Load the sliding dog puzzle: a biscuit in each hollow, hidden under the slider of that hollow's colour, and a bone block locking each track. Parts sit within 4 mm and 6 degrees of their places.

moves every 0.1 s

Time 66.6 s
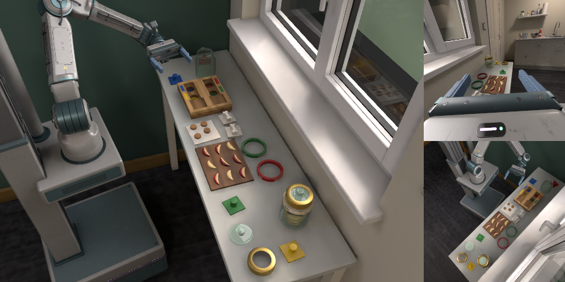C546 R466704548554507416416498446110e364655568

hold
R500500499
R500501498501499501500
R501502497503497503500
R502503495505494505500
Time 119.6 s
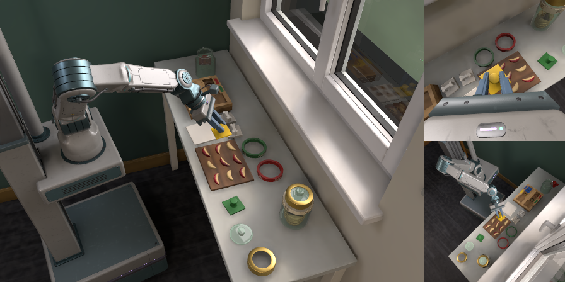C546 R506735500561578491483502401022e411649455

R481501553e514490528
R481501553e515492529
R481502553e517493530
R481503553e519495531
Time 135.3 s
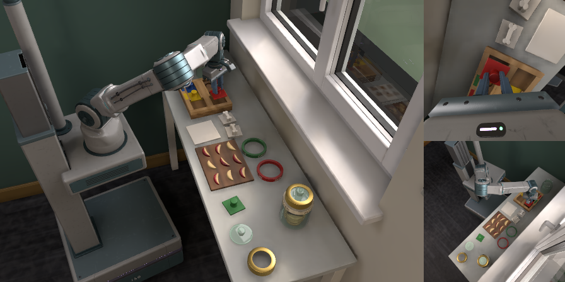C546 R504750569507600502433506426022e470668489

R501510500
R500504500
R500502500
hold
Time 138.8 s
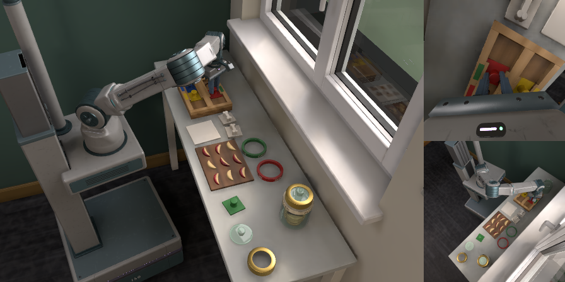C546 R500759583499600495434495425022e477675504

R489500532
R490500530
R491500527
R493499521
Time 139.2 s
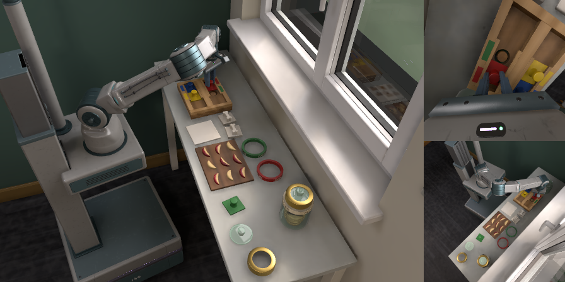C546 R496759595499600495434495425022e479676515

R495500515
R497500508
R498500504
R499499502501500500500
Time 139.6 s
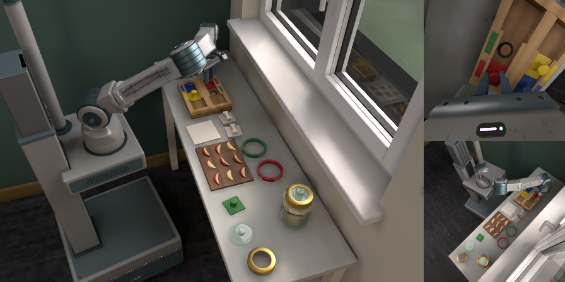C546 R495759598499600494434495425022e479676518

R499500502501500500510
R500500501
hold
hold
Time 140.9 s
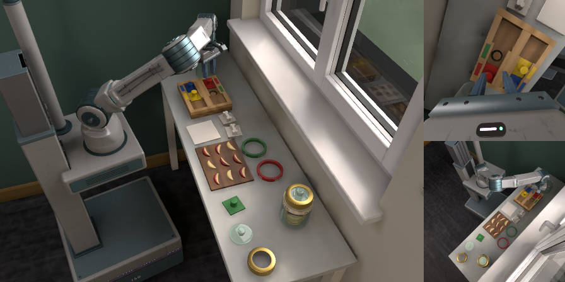C546 R496745589504600492434497425035e474668512

R505489448497501497500e484483460
R506496444497501497500e484487457
R505499443497500497500e481488458
R505500443497500497500e478488459
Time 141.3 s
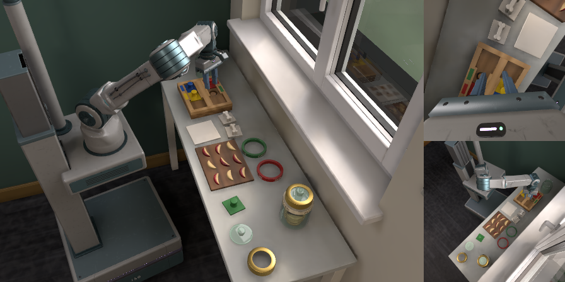C546 R497743569508599489433497425035e467662495

R505500443497500497500e477489460
R505499444497500496500e476490462
R505500443497501496500e474492463
R505500443497501497500e472494465
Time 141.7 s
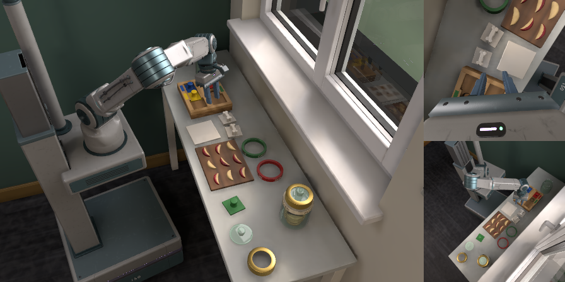C546 R500743543513598485433498426035e457658479

R505500443497500497500e471495466
R505500443497500497500e470496468
R505500443497500496500e470497469
R505500444497500496500e469499471
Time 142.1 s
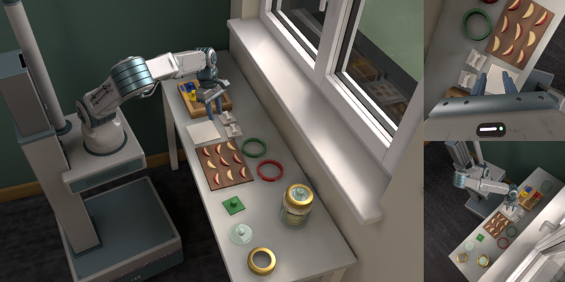C546 R502743520518597481433498426035e444656466

R505499443497500497500e469500472
R505499443497501497500e469502474
R505500444497501497500e470503476
R505500444497500496500e470504477
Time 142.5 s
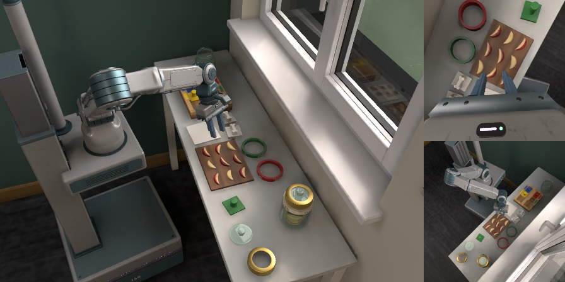C546 R503743497522595477432498427035e432657455

R505500444497500496500e470505478
R505499443498501496500e472507480
R505500443497501497500e473508482
R506500443497500497500e475508483
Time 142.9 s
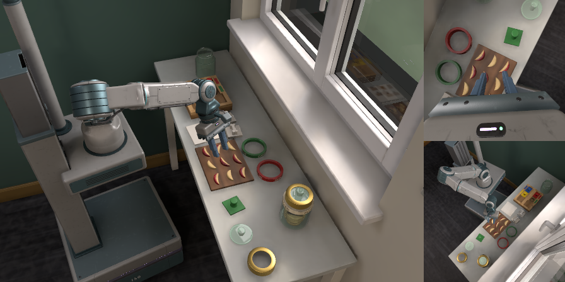C546 R505743473527593474432499427035e420660446

R506501444497500497500e477510484
R507504445497500496500e481511485
R508509449497500496500e486514485
R510515456497501496500e494515486
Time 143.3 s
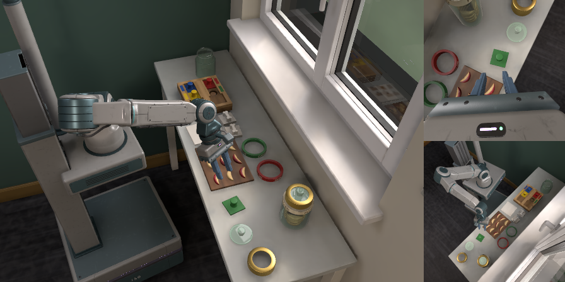C546 R508745451531590470432500427035e412665440

R510520466498501497500
R509519479498500498500
R507515489498500498500
R505509495
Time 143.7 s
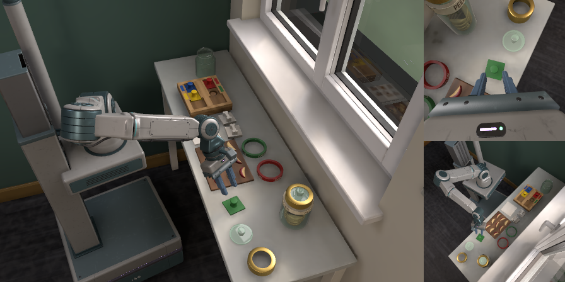C546 R511753443534589468431500427035e413670436

R502505498
hold
hold
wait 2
R501503499
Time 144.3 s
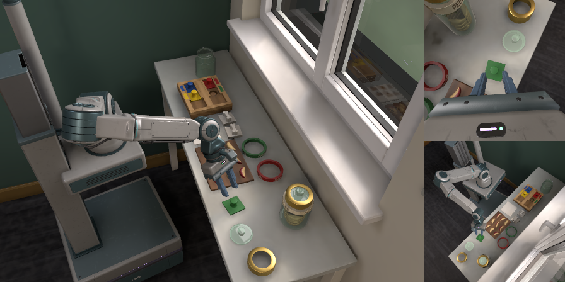C546 R512753443534588468431500427035e414671436

R502507498
R504513497
R506517496
R507519495e508515493
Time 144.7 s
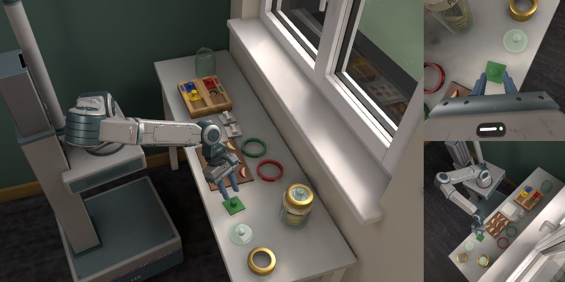C546 R513758442534588468431500427035e416673435

R506519494
R505515495
R504510497
R503505498
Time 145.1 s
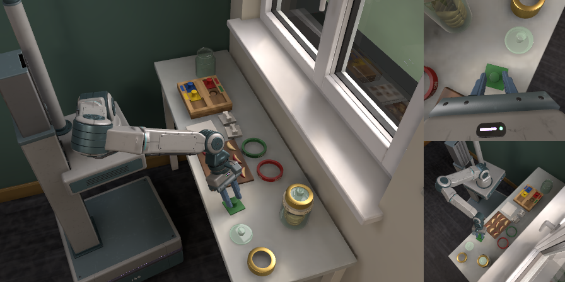C546 R515764440534588468431500427035e419678433

R501502499
hold
R500501500500500500480
hold
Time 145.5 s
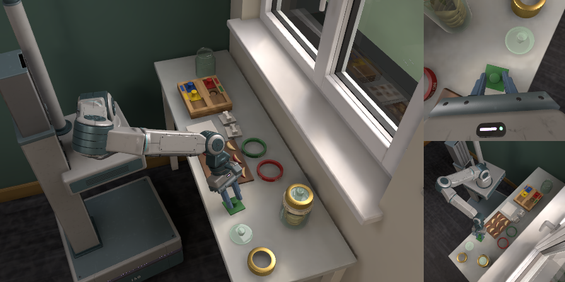C546 R516765439534588468431500427034e420678433

hold
hold
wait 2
R500495500500500500504
R500489500500499500500
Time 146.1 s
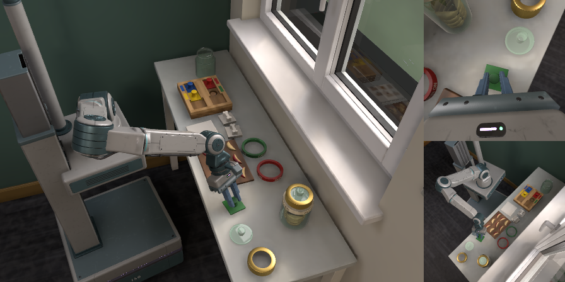C546 R516765439534588468431500427022e420678433

R500477501500496499500
R500468503500492499500e485487503
R500460510499487500500e482485504
R500458519499484500500e482485506
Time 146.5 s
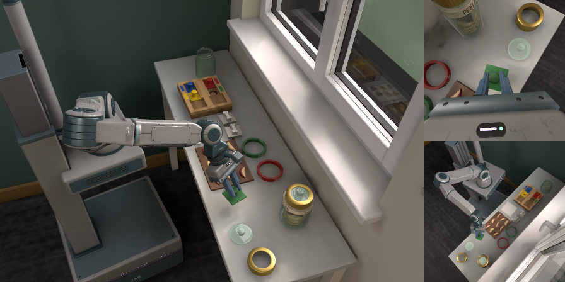C546 R516751442538588472442500419022e414673434

R498463534500483499500e486485508
R497473546500483499500e491488506
R496486553500483499500e499491506
R496495557500484499500e505494506
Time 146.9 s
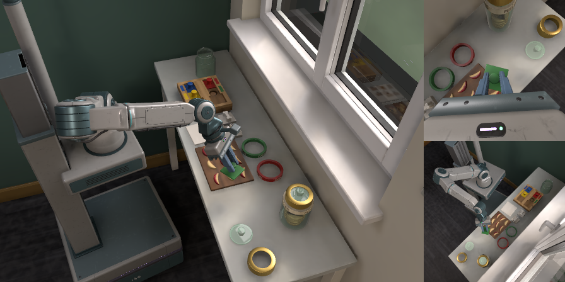C546 R515741461545587482462500407022e410668437

R496499559500485499500e510495506
R496500559500485499500e513496506
R495500558500485500500e516496507
R495500558500486500500e518496508
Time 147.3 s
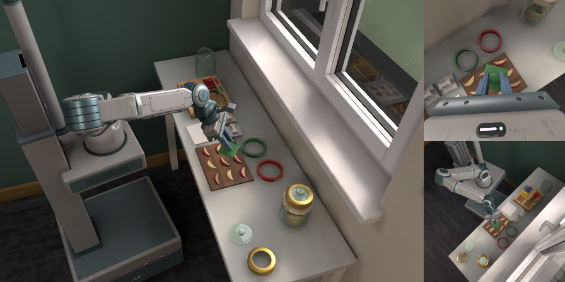C546 R513741485549587491483500402022e415666440

R495500559500486499500e521496510
R495500559500485499500e523496511
R495499558500485499500e525496512
R495500558500485499500e527497514
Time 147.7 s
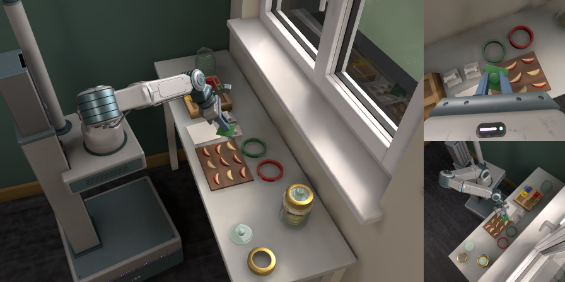C546 R511741506551586500500499400022e425664445

R495500559500486499500e529497517
R495500559500486499500
R495499558500485500500
R494500558500485500500e531499522
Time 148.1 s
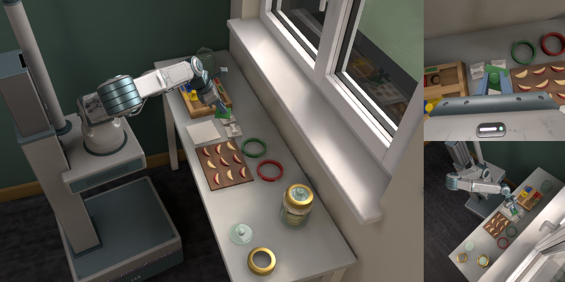C546 R509741530551586510521499402022e437662453

R494499558501486499500e532501524
R494500559501486499500e532502527
R494503558500485499500e532503529
R494507555500485499500e532505530
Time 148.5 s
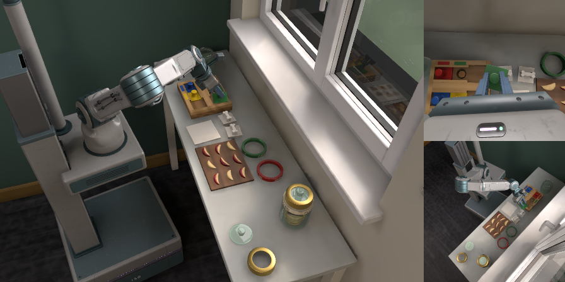C546 R507742557548585521543498410022e450663464

R495514546500486499500e530510525
R496519535500487499500e527514517
R498521521501489500500e520515508
R499518510501492500500e512512502
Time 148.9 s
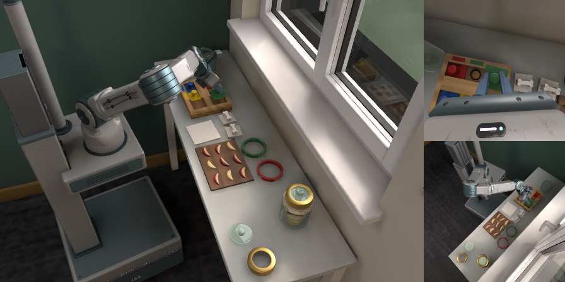C546 R506749569544585529557498418022e461667472

R499513503500495500500e507509499
R499508501500497500500
R500504500500498500500
hold
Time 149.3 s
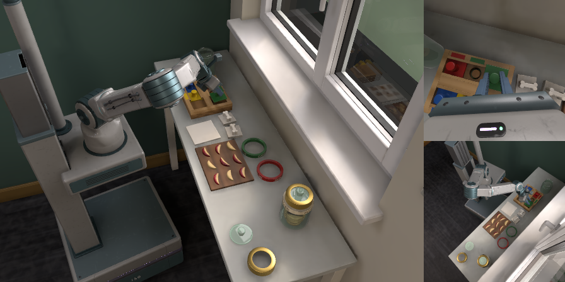C546 R506752570543585531561498421022e463670472

hold
hold
R500501500
R500503499500500499500
R500505499500499499500
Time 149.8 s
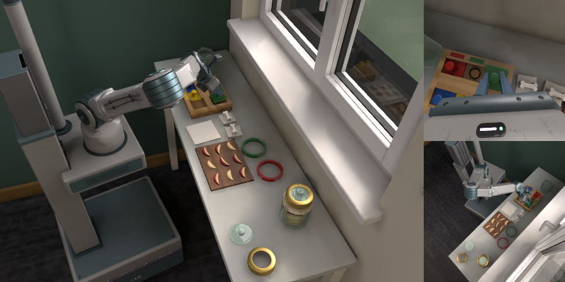C546 R506753570544584531561498421022e463670472

R499505500
R500504500
R500503500
R500503500
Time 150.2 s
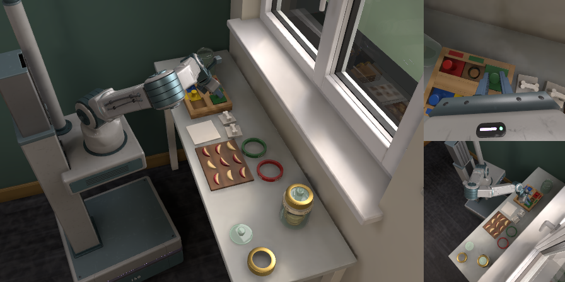C546 R506755570544584532562498421022e464671472

R499503500
R499504500500500501500
R500504500500500502500
R500505500499500503500
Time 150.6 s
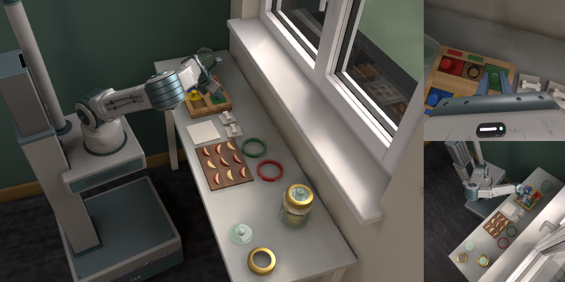C546 R505756570542585532562499421022e465672472

R501505501498500504500
R501505501498500504500
R501505500499500504500
R500504499
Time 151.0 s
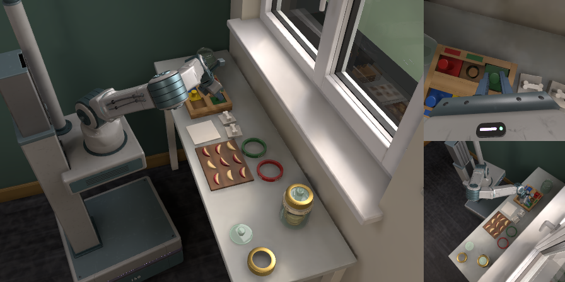C546 R506759570537588530562500421022e466673473

hold
hold
R499501503
R497501508
